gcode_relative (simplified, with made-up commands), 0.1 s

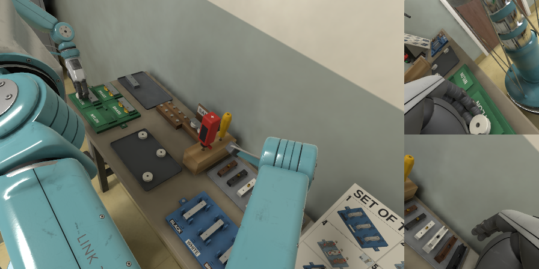R 405 -441 264, 0 0 -100, 100 0 0, 96, tips 15 -12 123, 21 106 124, 4 106 125. L 300 350 36, 0 0 -100, 0 100 0, 25, tips 16 -25 124, 24 -66 125, 6 -64 125. Base. Camera 42 -502 706, 56 44 -71, 73 -66 17

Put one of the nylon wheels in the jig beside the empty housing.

T2 G91 G1 X0.1 Y0.1 Z-0.4 A0.0 B0.0 C0.0 S26.4
T2 M100 (thumb) 0.1 1.2 0.0
T2 M100 (index) -0.1 -1.2 0.0
T2 M100 (middle) 0.0 -1.1 -1.0
